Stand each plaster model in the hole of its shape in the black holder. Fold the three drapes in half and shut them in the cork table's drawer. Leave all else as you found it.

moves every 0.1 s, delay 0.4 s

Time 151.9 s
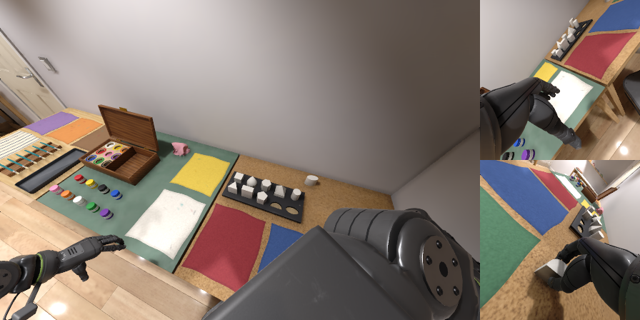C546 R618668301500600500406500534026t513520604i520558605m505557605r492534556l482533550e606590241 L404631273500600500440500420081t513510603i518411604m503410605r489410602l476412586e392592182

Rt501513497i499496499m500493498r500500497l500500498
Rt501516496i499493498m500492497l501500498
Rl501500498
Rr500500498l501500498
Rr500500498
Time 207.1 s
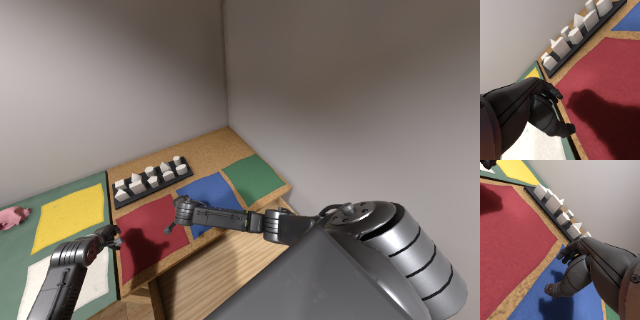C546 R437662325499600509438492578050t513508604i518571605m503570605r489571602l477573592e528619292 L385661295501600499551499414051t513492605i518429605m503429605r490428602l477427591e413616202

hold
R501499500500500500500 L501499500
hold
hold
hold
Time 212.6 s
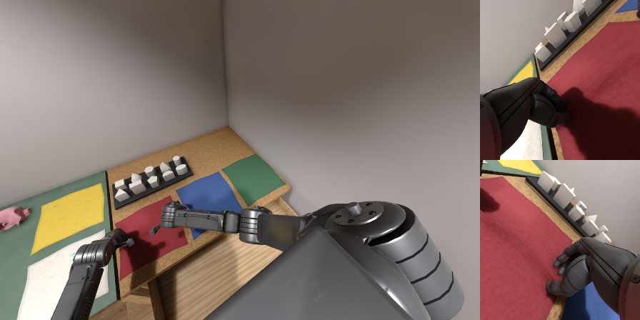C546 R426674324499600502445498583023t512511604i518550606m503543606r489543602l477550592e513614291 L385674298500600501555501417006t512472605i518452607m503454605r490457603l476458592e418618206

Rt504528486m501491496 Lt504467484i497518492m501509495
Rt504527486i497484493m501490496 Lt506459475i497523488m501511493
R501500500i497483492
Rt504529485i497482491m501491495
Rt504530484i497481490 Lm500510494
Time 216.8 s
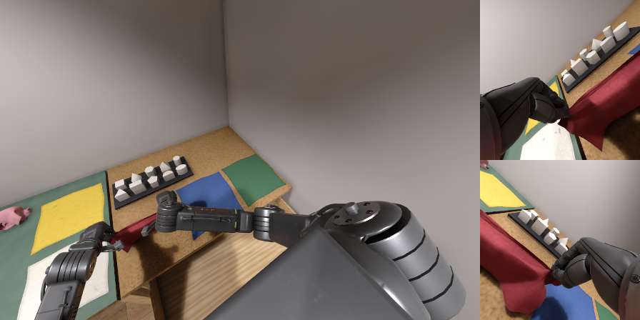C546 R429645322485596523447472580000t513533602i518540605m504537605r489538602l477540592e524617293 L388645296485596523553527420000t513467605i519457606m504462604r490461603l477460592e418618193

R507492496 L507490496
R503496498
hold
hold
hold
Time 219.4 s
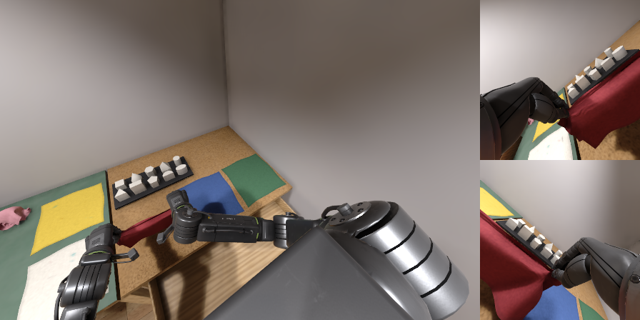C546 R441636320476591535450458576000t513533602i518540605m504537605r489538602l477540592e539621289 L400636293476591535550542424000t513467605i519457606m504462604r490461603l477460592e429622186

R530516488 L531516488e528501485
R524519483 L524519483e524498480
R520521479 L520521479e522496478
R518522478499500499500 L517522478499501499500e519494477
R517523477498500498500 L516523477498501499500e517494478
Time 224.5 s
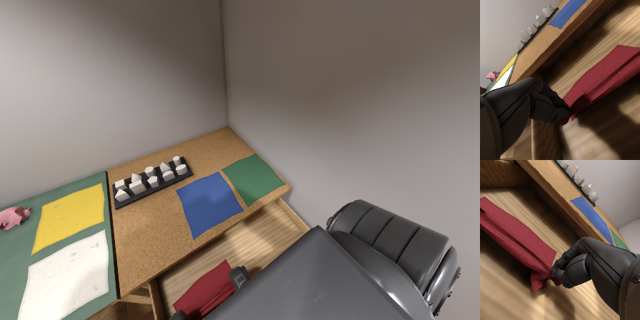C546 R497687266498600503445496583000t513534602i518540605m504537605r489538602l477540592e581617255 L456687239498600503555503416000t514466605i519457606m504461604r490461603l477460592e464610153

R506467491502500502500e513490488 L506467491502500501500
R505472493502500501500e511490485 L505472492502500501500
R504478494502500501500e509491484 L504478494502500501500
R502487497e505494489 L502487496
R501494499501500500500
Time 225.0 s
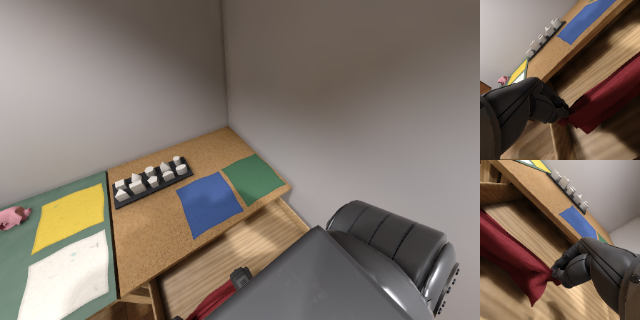C546 R499672264495600506445492583000t513534602i518540605m504537605r489538602l477540592e587614254 L458672237496600506555508417000t514466605i519457606m504461604r490461603l477460592e465603145

L500498500
hold
hold
R500500500
hold
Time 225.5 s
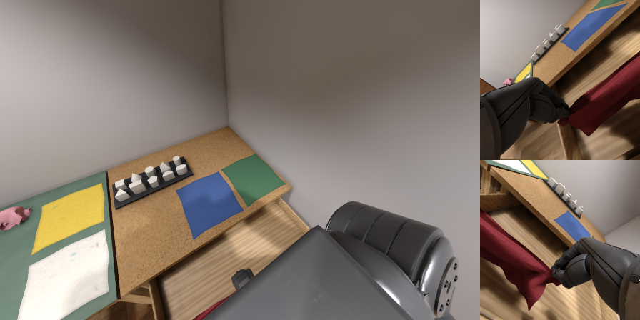C546 R500665262494599508445490583000t513534602i518540605m504537605r489538602l477540592e590611249 L459665235495600508555510417000t514466605i519457606m504461604r490461603l477460592e467598141

hold
hold
hold
hold
hold
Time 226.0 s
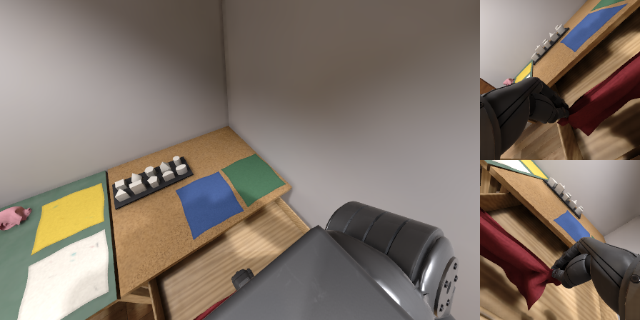C546 R500665262494599509445490583000t513534602i518540605m504537605r489538602l477540592e590610249 L459665235495600508555510417000t514466605i519457606m504461604r490461603l477460592e467598141

hold
hold
hold
hold
hold
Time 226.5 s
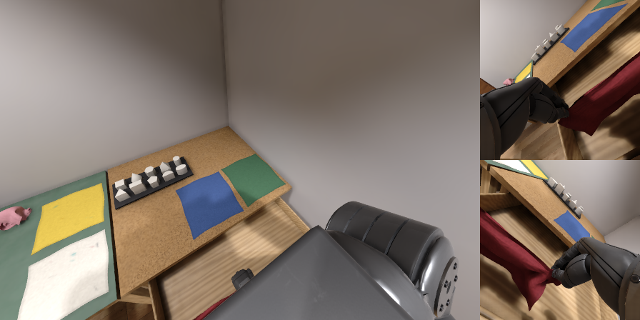C546 R500665262494599509445490583000t513534602i518540605m504537605r489538602l477540592e590610249 L459665235495600508555510417000t514466605i519457606m504461605r490461603l477460592e467598141

hold
hold
hold
hold
hold
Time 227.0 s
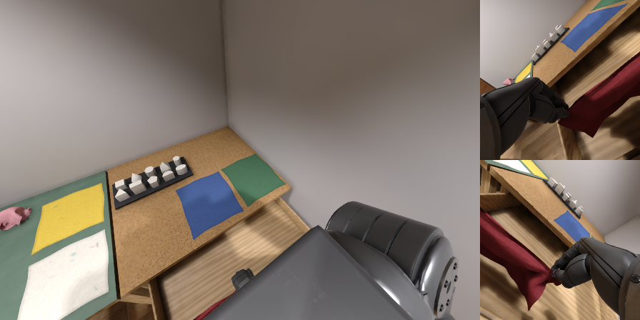C546 R500665262494599509445490583000t513534602i518540605m504537605r489538602l477540592e590610249 L459665235495600508555510417000t514466605i519457606m504461605r490461603l477460592e467598141

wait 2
R500501501 L499501500
R499505501 L499505501
R499510502499500499500 L498510502499500500500
R497517504498500499500 L497517504
R496522507498500499500 L496522505498500499500
R493523510498500499500 L493524509498500499500
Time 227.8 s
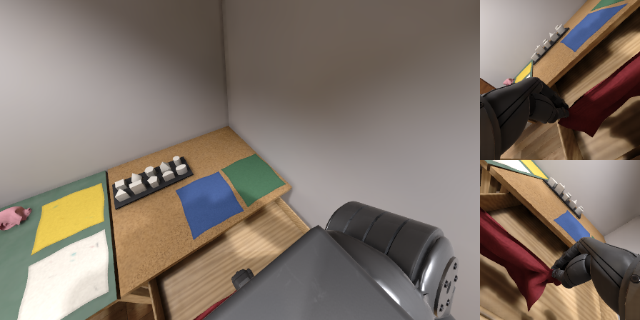C546 R500665262494599509445490583000t513534602i518540605m504537605r489538602l477540592e590610249 L459665235495600508555510417000t514466605i519457606m504461605r490461603l477460592e467598141

R491522514498500499500 L491522513497500499500
R488518518498500499500 L488519517498500499500
R487515520498500499500 L486515520498500499500
R486513521498500499500 L486513521
R486513522 L485513522499500499500
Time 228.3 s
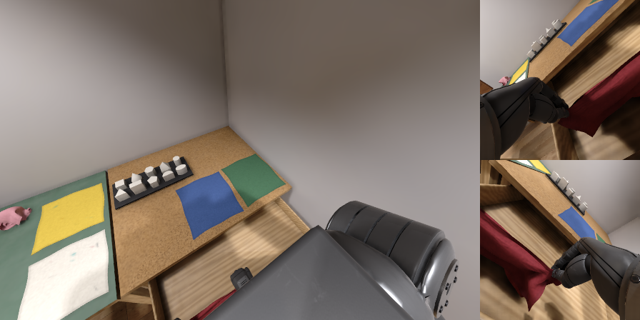C546 R499673264496600507445492583000t513534602i518540605m504537605r489538602l477540592e588613250 L457673237495600507555508417000t514466605i519457606m504461604r490461603l477460592e466602144

R486514522498500499500e485510515 L486513521499500499500e485518520
R486514521e484510516 L486514521498500499500
R486514521498500499500 L486514520498500499500
R486514521 L486515520
R487515520499500499500 L486515520499500499500
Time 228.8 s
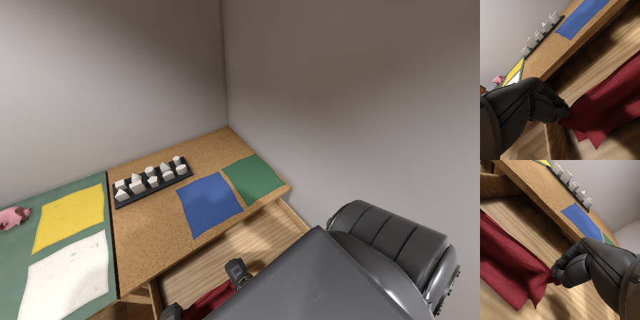C546 R493680272497600504445495584000t513534602i518540605m504537605r489538602l477540592e582617253 L452680245497600504555505417000t514466605i519457606m504461605r490461603l477460592e462610152

R488516520499500499500 L487516520499500499500
R488517519498500499500 L487516519498500499500
R488517519 L487517518
R488518518499500499500 L488518518499500499500
R489519516 L489520517
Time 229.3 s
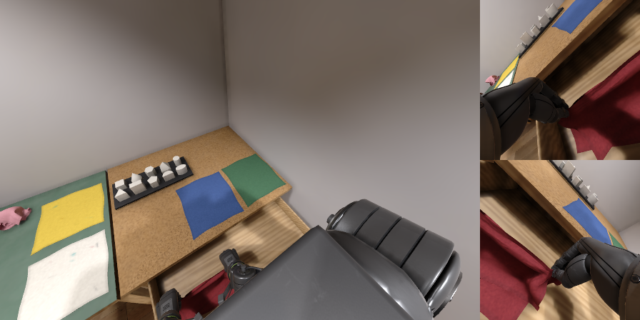C546 R488686281499600502445498584000t513534602i518540605m504538605r489538602l477540592e575621259 L446686254498600502555503417000t514466605i519457606m504461605r490461603l477460592e457617161

R490521515 L490521515
R492521514 L491521513
R493519511 L493519510
R495514508 L495514508
R497509504 L497508504
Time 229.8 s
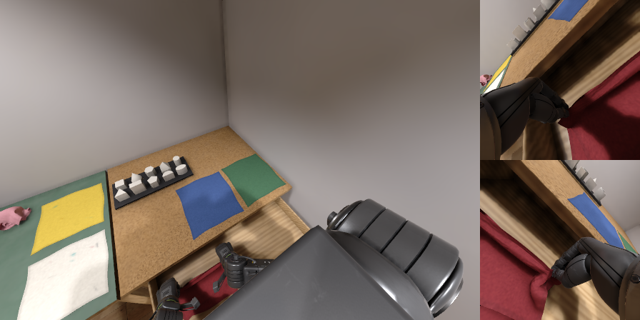C546 R483694288500600500445500584000t513534602i518540605m504538605r489538602l477540592e567624263 L441694261500600500555500417000t514466605i519457606m504461605r490461603l477460592e454622171

hold
L499501500
L500500500
hold
hold
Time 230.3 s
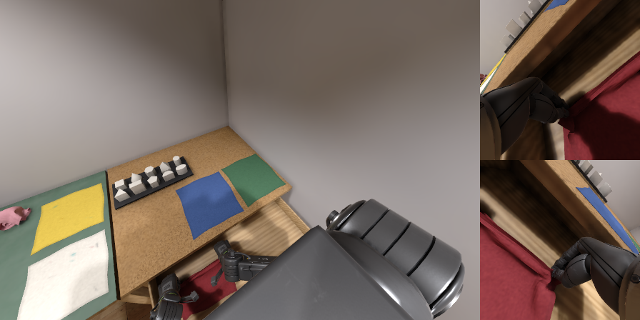C546 R480701292500600500445500584000t513534602i518540605m504538605r489538602l477540592e562625264 L439701265500600500555500417000t514466605i519457606m504461605r490461603l477460592e453624177

hold
hold
R500500500 L499500499
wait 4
Rt504528484 Lt505463477
Rt503520491i498488494m500498497r499506501l499505501 Lt503473486i497515493m500502498r499495500l499495501
Rt501500500i500507501m500512500r499513501l498514501 Lt500497497i499498499m500489501r499487501l498487501
Rt500486502i500517501m500517500r500519500l499518501 L500500500t499514500i499486500m500478502r499478501l500480500
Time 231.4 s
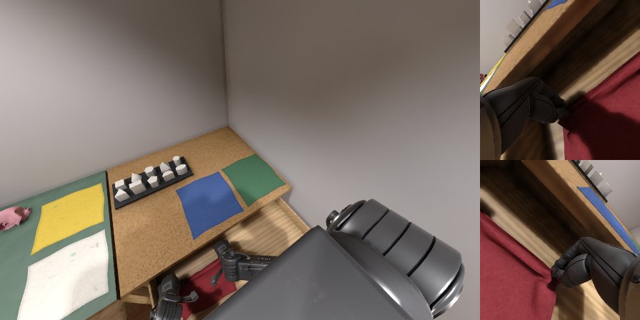C546 R480701292500600500445500584000t513534602i518540605m504538605r489538602l477540592e561626265 L438701265500600500555500417000t514466605i519457606m504461605r490461603l477460592e453625178

Rt500483502i499517500m500520501r501518500l501517499 Lt498518500i499484499m500481501r501485500
Rt500485502i499514499m500513500r501510499l502509499 L500500500t499517501i498486499m500488500r501493499
Rt500494501i499506500l501505499 Lt500507500i499494499r501497499l501496499
Ri500502500r500501499 Lt500501500i499499500m500499500
Rl500501500
Lm500501500
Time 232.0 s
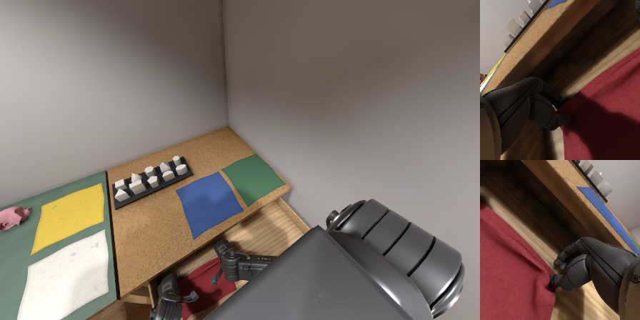C546 R480701293500600500445500584023t513522604i518557606m503557606r489559603l476559592e561625265 L438701265500600500555500417024t513478605i519443606m503441606r489442603l476441592e453625178

hold
R500497499 L500497500
R500494499 L500494500
R500490500 L501490500
R500487500499499500500 L501487499
R500485500e506497506 L501486499
R501484499e507497506 L501484499
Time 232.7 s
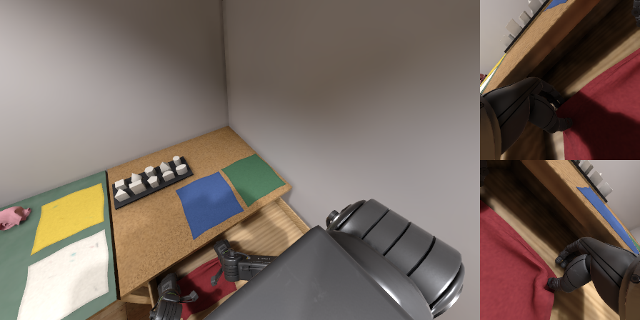C546 R480701292500600500445500584030t513518605i518561606m503561605r489561602l477562592e561625265 L438701265500600500555500417029t512482605i517440605m503440606r490440602l477438591e453625178

R503478497501500501500e510497503 L502478497
R505472494 L504472494501500500500e496494485
R507465489502500501500 L507465490502500501500e498492479
R508462487502500501500 L509462487502500502500
R509459486503500502500 L509459487502500502500
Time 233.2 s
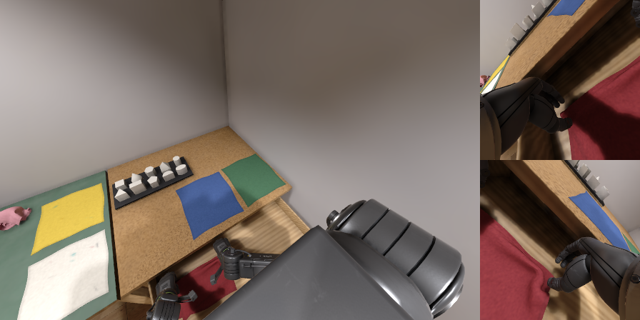C546 R480695292500600500444500583030t513518605i518561606m503561605r489561602l477562592e564625266 L438695265500600500555500417029t512482605i517440605m503440606r490440602l477438591e452624176

R510458488503500502500 L509458488503500502500
R509457492503500502500 L509457492503500502500
R508458496503500502500 L508458495503500502500
R507464499 L506463499502500502500
R505472501502500501500 L504472501502500501500
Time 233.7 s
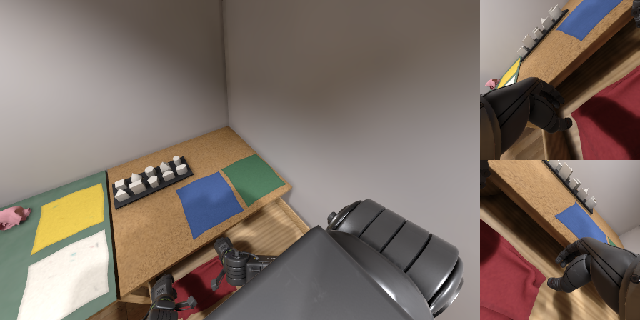C546 R483679288498600503445496583030t513518605i518561606m503561605r489561602l477562592e571622265 L441680261498600503555503417029t512482605i517440605m503440606r490440602l477438591e452621168

R503483501 L503483501
hold
hold
hold
hold
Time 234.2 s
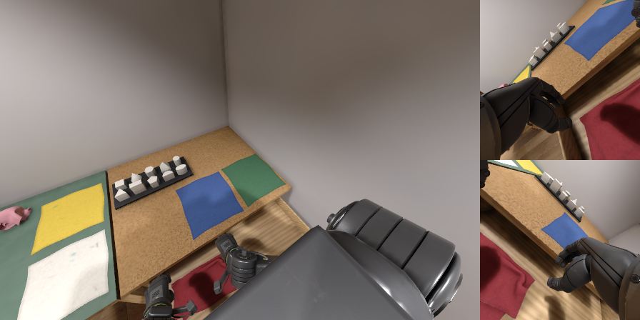C546 R486664287495600506445492583030t513518605i518561606m503561605r489561602l477562592e577620263 L444664260496600507555508417029t512482605i517440605m503440606r490440602l477438591e454618162

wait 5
R500507498t500507500i500494500m500495500r500496500l500495500
R501516496
R502528493499500499500t500506500i500494500m500495500r500496500l500495500
R502537491498501498500t500503500i500496500m500495500r500496500l500496500
R502543490497501498500t500508498i500495499m500498500r500496500
R503544489497500498500t500501500i500499500m500499500r500499500
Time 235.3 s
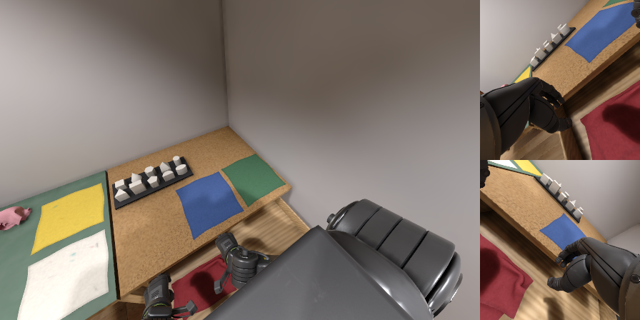C546 R486663287495600506445492583029t513519605i518560606m503560605r489561602l477562592e577620263 L444663260496600507555508417029t512482605i517440605m503440606r490440602l477438591e455618162

R503545489497500498500m500499500r500498500
R503544489i500501500r500499500
R502542490498500499500
R503538491498500499500
R502528493498500499500
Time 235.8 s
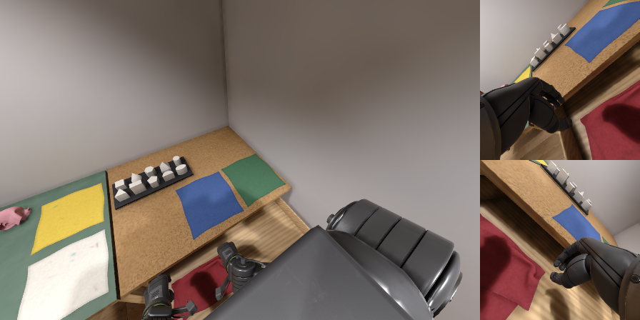C546 R487679283498600504445496584011t513529604i518551605m503553605r489554602l477555592e575621260 L444663260496600507555508417029t512482605i517440605m503440606r490440602l477438591e455618162

R501519496
R500512498
R500509499
R501509499
R500508499
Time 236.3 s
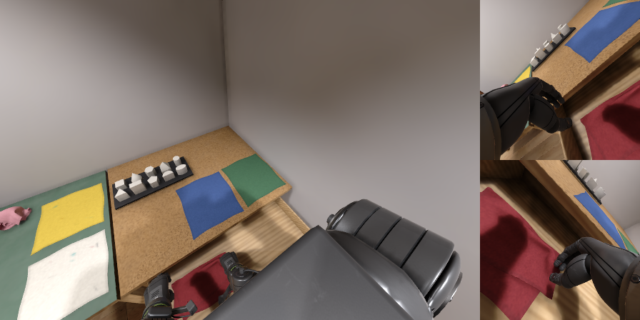C546 R488695280499600501445499584013t513527605i518552605m503552605r489553602l477555592e571623256 L444663260496600507555508417029t512482605i517440605m503440606r490440602l477438591e455618162

R500507499e497501503
R500505500
R500503500
hold
R500501499
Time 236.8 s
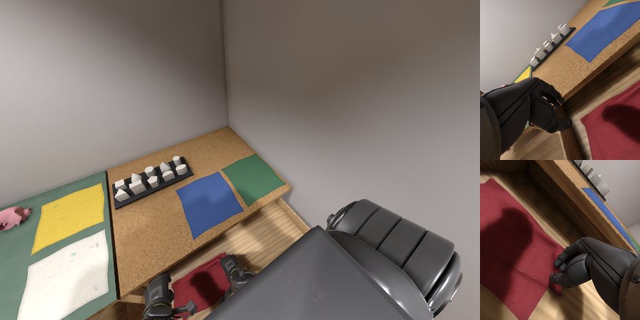C546 R488701279500600500445500584013t513527605i518552605m503552605r489553602l477555592e569623256 L444663260496600507555508417029t512482605i517440605m503440606r490440602l477438591e455618162

hold
hold
hold
R500501500
R500502500
hold
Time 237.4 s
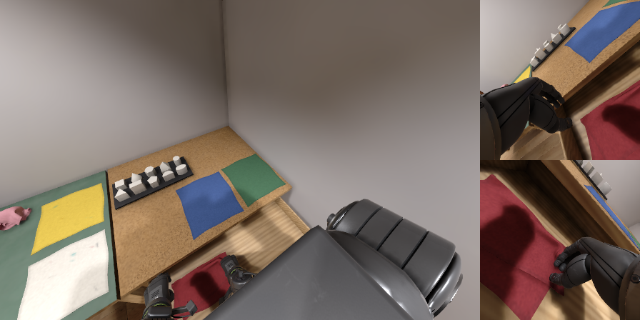C546 R488702278500600500445500584013t513527605i518552605m503552605r489553602l477555592e568624257 L444663260496600507555508417029t512482605i517440605m503440606r490440602l477438591e455618162

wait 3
R500501499
R501501496
R502500493
R503500490500500499500
R503500489
R502500489t499499499
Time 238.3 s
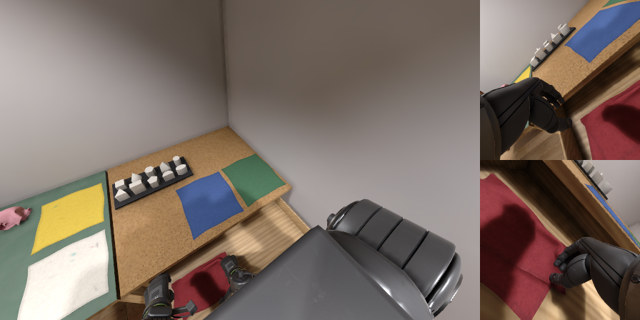C546 R488703278500600500445500584013t513527605i518552605m503552605r489553602l477555592e568624256 L444663260496600507555508417029t512482605i517440605m503440606r490440602l477438591e455618162

R502500489
R503500489
R503500489
R503500489r500498500l500498500
R502500490t501505499i500497499m500499499r500494500l500494500
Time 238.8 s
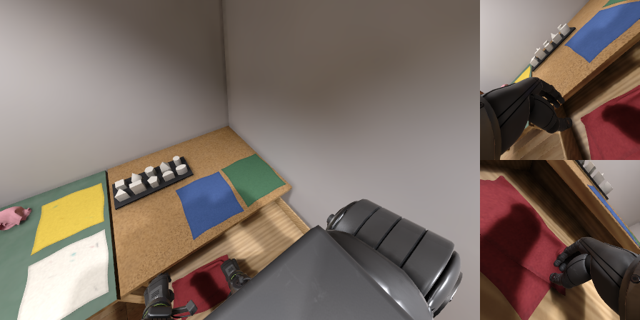C546 R489703275501600500445500584013t513527605i518552605m503552605r489553602l477555592e568623254 L444663260496600507555508417029t512482605i517440605m503440606r490440602l477438591e455618162

R502500491t501510497i500495498m500497499
R502500493t502513496i500493498m500496499
R501500495i500496499
Rt500504499
Rt500499501r500499500l500499500
